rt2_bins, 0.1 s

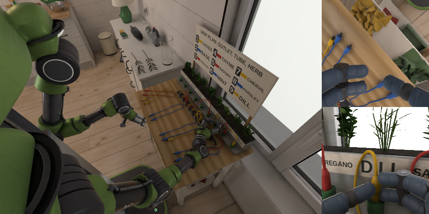R 687 60 817, 97 26 3, 25 -96 11, 3, tips 0 -8 127, 12 11 131, -12 11 131. L 269 223 843, 44 -21 -87, -53 73 -44, 18, tips 0 18 129, 12 -17 131, -12 -17 131. Base. Camera 242 -325 1608, 18 62 -77, 92 -38 -9

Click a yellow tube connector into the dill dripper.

0 129 129 133 128 128 128 255 128 128 128 128 128 128 128 128 128 128 128 128 128 128 128 217 128 128 128 128 128 128 128 128 128 128 128 128
